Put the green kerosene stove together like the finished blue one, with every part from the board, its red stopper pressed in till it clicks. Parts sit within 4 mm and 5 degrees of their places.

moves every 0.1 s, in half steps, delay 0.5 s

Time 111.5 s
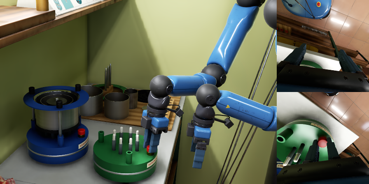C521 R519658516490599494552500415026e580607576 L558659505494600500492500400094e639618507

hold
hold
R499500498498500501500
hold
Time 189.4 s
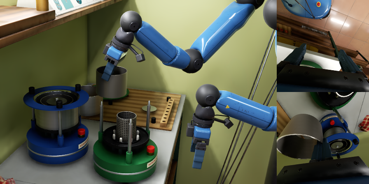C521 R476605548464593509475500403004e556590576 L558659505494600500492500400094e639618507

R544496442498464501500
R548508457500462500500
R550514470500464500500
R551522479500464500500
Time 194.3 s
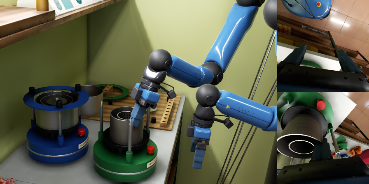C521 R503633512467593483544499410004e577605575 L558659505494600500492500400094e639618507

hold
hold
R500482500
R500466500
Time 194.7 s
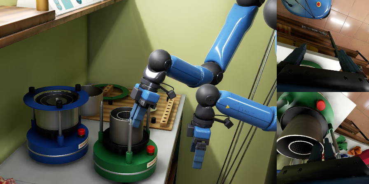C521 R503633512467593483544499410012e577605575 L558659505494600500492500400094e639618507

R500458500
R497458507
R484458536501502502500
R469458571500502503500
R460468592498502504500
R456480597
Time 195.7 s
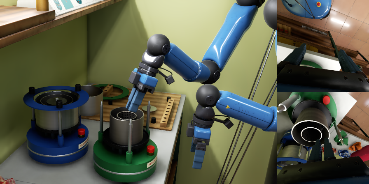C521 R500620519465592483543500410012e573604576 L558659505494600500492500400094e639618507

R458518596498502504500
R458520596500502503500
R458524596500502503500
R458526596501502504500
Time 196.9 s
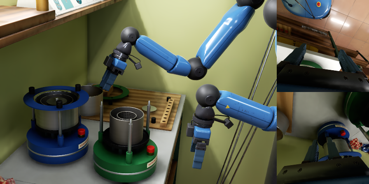C521 R471628583459589482540500408028e567609606 L558659505494600500492500400094e639618507

R466542580
R473544566
R484540540501502502500
R493528517
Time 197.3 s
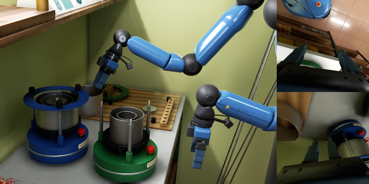C521 R462635604457588482539500408028e563607614 L558659505494600500492500400094e639618507

R500514503
R500504500
hold
hold
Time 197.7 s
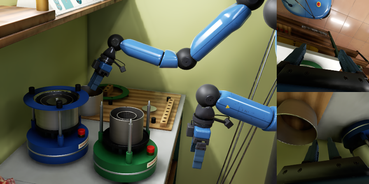C521 R454644621456588481538500408028e559603621 L558659505494600500492500400094e639618507

R497510500
R496524498498500501500
R496536498
R497540500
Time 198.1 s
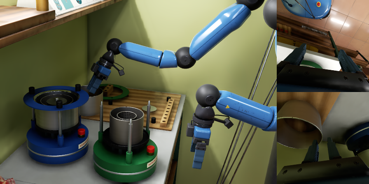C521 R453648623455588482537500407028e558602622 L558659505494600500492500400094e639618507

R500532500
R500522500
R500512500
R500502500
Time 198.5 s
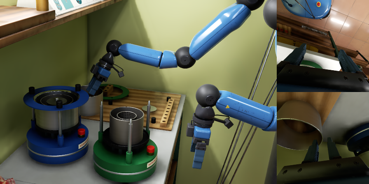C521 R452651623455587482537500407028e558602622 L558659505494600500492500400094e639618507

hold
R500498500500500500472
hold
hold
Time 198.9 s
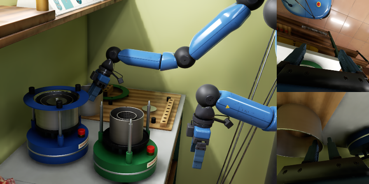C521 R452658623455587481537500407028e558602622 L558659505494600500492500400094e639618507

hold
hold
hold
hold
hold
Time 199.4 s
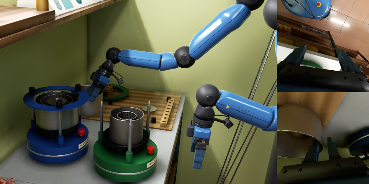C521 R452658623455587481537500407028e558602622 L558659505494600500492500400094e639618507

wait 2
R500486500
R503472498
R511456488
R520444473500504500500
R530428459500506500500
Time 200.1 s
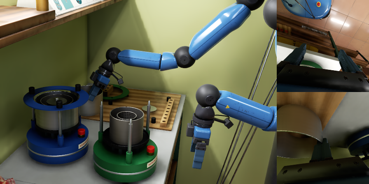C521 R452658623455587481537500407004e557602622 L558659505494600500492500400094e639618507

R535416449500506500500
R534414444503508500500
R531416439500508500500
R527416437500506500500
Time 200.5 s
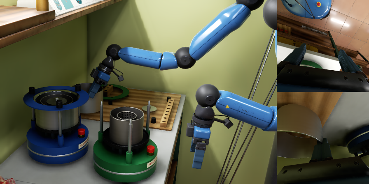C521 R453653622455587481537499407004e559603622 L558659505494600500492500400094e639618507

R525416435500506500500
R522418431500506500500
R518420428500504500500
R515422424
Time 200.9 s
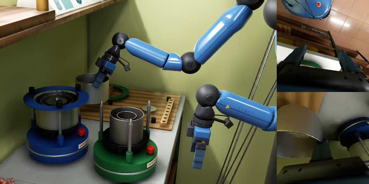C521 R460636612454587485532500405004e564607617 L558659505494600500492500400094e639618507

R512424420501502502500
R510430417
R509436413500498500500
R510444407500494500500
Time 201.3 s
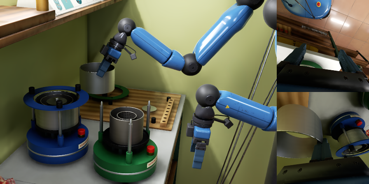C521 R466618598453587487526499404004e563606610 L558659505494600500492500400094e639618507

R512452403500492500500
R517462400500490500500
R523472398500488500500
R533482398501484502500
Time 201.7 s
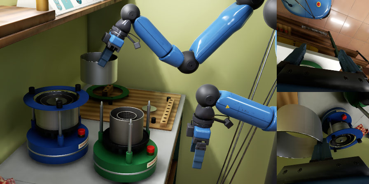C521 R469600578453587488525500403004e556599598 L558659505494600500492500400094e639618507

R542490400501482502500
R550500404500482500500
R557506408500482500500
R565510415500482500500
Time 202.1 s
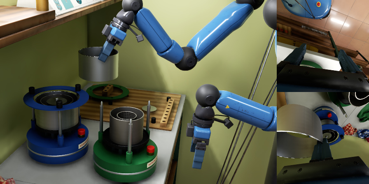C521 R471592560454588485530499405004e554594590 L558659505494600500492500400094e639618507

R570512419500484500500
R575514423500484500500
R577516429500486500500
R569520442500488500500
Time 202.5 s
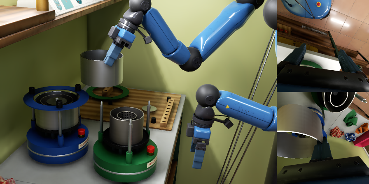C521 R480590537456587480541500409004e557592579 L558659505494600500492500400094e639618507

R556520455501490502500
R534520476
R514518492500498500500
R504512499
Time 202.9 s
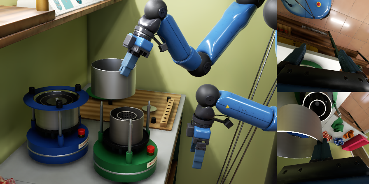C521 R497593517459587474554500416004e567596570 L558659505494600500492500400094e639618507

hold
hold
hold
R502512499
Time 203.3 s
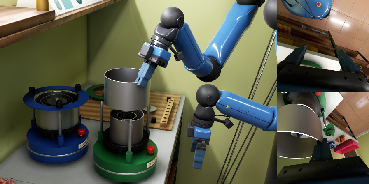C521 R507597509460587472558500419004e573599569 L558659505494600500492500400094e639618507

R502530499501500502500
R500546500
R501556502
R501560502
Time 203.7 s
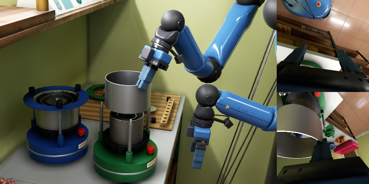C521 R508599509461587471559500419004e573600569 L558659505494600500492500400094e639618507

R501560502
R501560502
R500556500
R500544500
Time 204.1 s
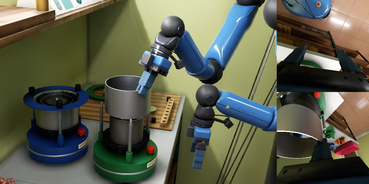C521 R508607509461587472559500419004e576603572 L558659505494600500492500400094e639618507

R501528502
R501512502
hold
hold
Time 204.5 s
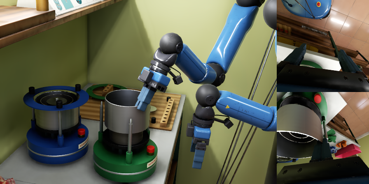C521 R508619509461587471559500419004e579607576 L558659505494600500492500400094e639618507

hold
R500500500
R500502500
R503504500
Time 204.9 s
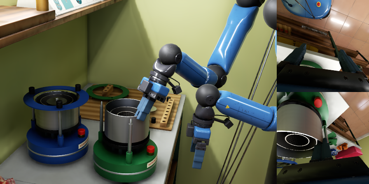C521 R508626509461587471559500419004e581609578 L558659505494600500492500400094e639618507

R503506500
R501506502
R500508500
R500508500
R501508502
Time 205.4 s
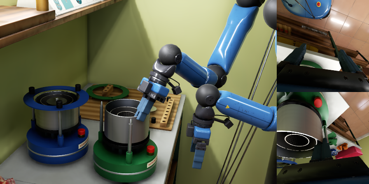C521 R508626509461587471559500419004e581609578 L558659505494600500492500400094e639618507

R501508502
R500508500
R500506500
hold
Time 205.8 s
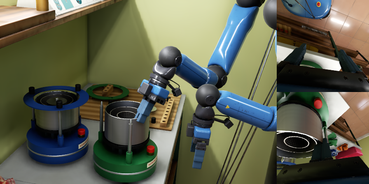C521 R508628509461587471559500419004e582609578 L558659505494600500492500400094e639618507

hold
hold
R500500500500500500510
R500500500500500500505
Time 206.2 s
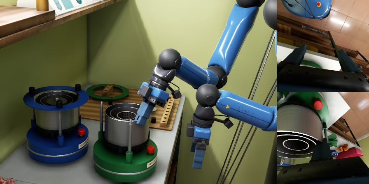C521 R508630509461587471559500419004e582610579 L558659505494600500492500400094e639618507

hold
hold
hold
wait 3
R501482502
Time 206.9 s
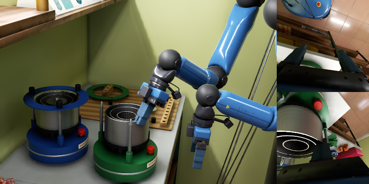C521 R508631509460587471559500419007e583610579 L558659505494600500492500400094e639618507

R501464502
R500456500
R499456506
R495460538502504499500
R491470577502510499500
R492484599500512497500
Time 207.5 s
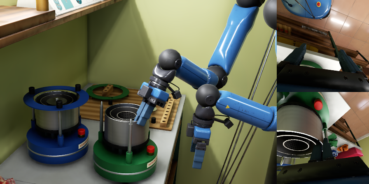C521 R508629509460587471559500419008e582610578 L558659505494600500492500400094e639618507

R495492607502512496500
R497500610504512495500
R500508608504512495500
R502514606504512495500
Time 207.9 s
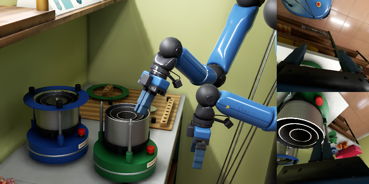C521 R507619514460588473557500418008e580609580 L558659505494600500492500400094e639618507

R505518607502512496528
R506520606502512496500
R508522605504512495500
R511524605504510495500
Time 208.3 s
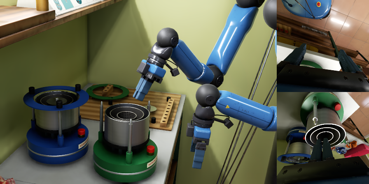C521 R506618535460589477550500413008e581612587 L558659505494600500492500400094e639618507

R511526602502510496500
R513530601502512496500
R513532601504512495500
R514534600504512495500
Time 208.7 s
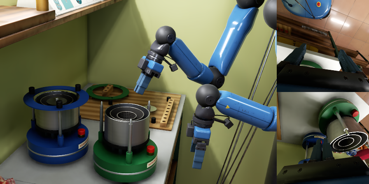C521 R507621558461590481542499409008e586617598 L558659505494600500492500400094e639618507

R516536599503510493500
R518538598501510494500
R518540598502512496500
R519542597504512495500
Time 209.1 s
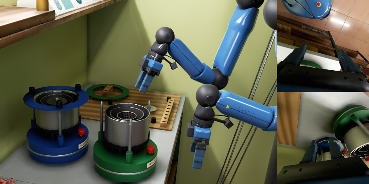C521 R510628584463592487534500406036e595621609 L558659505494600500492500400094e639618507

R520544594504510495500
R519548592502510496500
R519552592501510494500
R520554591501510494500
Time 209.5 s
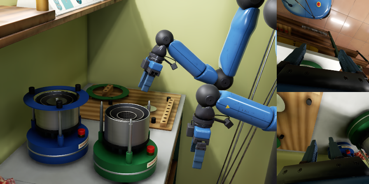C521 R513635603466594490527499404036e600622613 L558659505494600500492500400094e639618507

R521556585502510496500
R519558575502510496500
R515556560502508496500
R509546537
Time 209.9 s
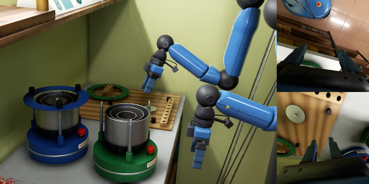C521 R517645624469595494519500402036e606623615 L558659505494600500492500400094e639618507

R504530519
R502514506
hold
R500500500
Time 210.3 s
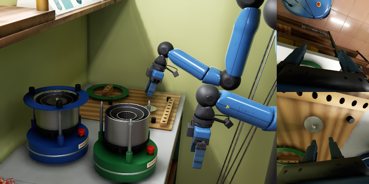C521 R521657643472596496512499401036e609623617 L558659505494600500492500400094e639618507

hold
R500500500500502500500
R500510500
R498522501
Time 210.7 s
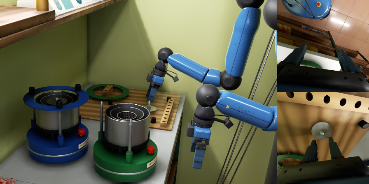C521 R523665648473596497511500401036e610623617 L558659505494600500492500400094e639618507

R498534501
R500540500
R502534499
R500522500
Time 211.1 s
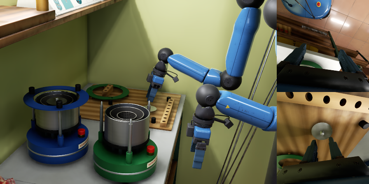C521 R522665648473596497510500400036e610623617 L558659505494600500492500400094e639618507

R500510500
hold
hold
R500500500500502500464
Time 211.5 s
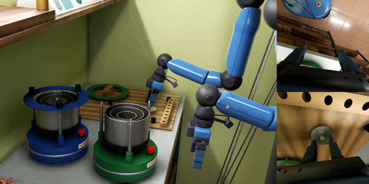C521 R522673648473596497510500400036e610624616 L558659505494600500492500400094e639618507

hold
hold
hold
hold
hold
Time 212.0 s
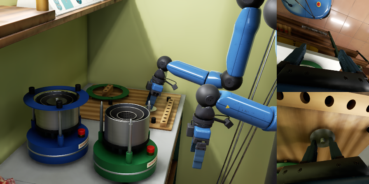C521 R522675648473596497509500400036e611624616 L558659505494600500492500400094e639618507

hold
hold
hold
hold
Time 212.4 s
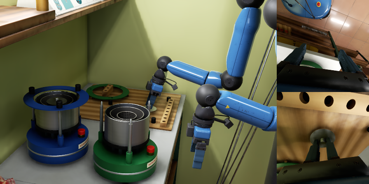C521 R522675648473596497509500400016e611624616 L558659505494600500492500400094e639618507

R500488500
R500474497
R491466484
R480464468500498500500
R467454450500496500500
R458446434500496500500
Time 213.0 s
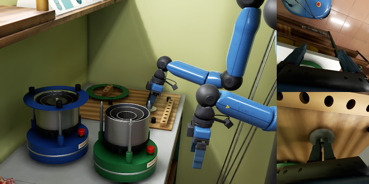C521 R522675648473596497509500400012e611624616 L558659505494600500492500400094e639618507

R454442425500496500500
R453444423500494500500
R451444424498494501500
R451446424498494501500
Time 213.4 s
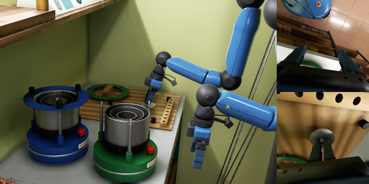C521 R519667643473596497510500400012e610623616 L558659505494600500492500400094e639618507

R453446423500494500500
R452448421500494500500
R453450420498494501500
R453450420498494501500
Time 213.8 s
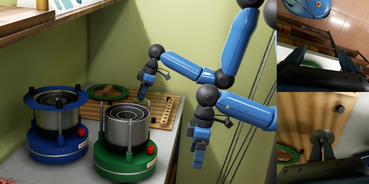C521 R509655627473596497513501401012e602623616 L558659505494600500492500400094e639618507

R455450419500492500500
R457450418499492498500
R458452417500492500500
R462454414500490500500
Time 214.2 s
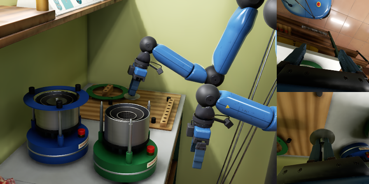C521 R499643610473596496517501402012e589620614 L558659505494600500492500400094e639618507

R467456411498488501500
R471458408498488501500
R480462406500488500500
R491464404500488500500
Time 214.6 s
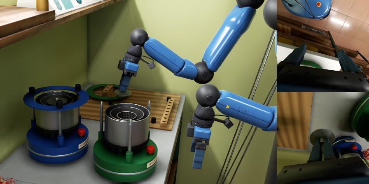C521 R489633592473596494523500403012e576614608 L558659505494600500492500400094e639618507

R506472401498488501500
R519478398498488501500
R533484401500490500500
R541490405500492500500
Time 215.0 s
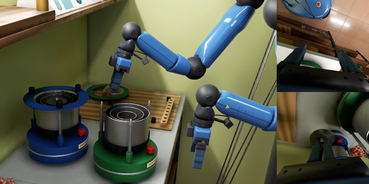C521 R482622569474596492532501405012e563605596 L558659505494600500492500400094e639618507

R546500409500494500500
R547504411498496501500
R540514428497496500500
R529524448
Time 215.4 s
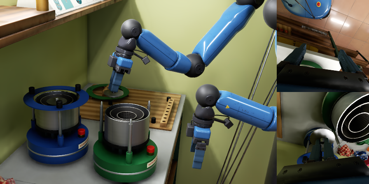C521 R485617547475596490540501408012e562600585 L558659505494600500492500400094e639618507

R516526471
R507524490500500500500
R502514499
hold
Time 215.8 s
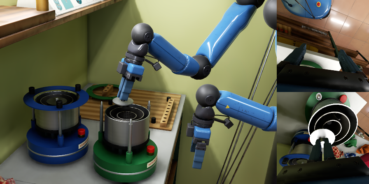C521 R494618530475596488543501410012e565600579 L558659505494600500492500400094e639618507

hold
R500500500
R498502501
R498504501
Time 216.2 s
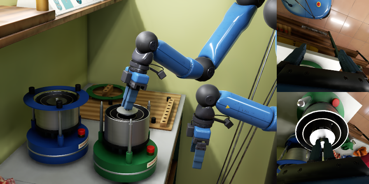C521 R497624525475596488544500410012e569601576 L558659505494600500492500400094e639618507

R498508501
R501510502
R501508502
R500506500
R500508500
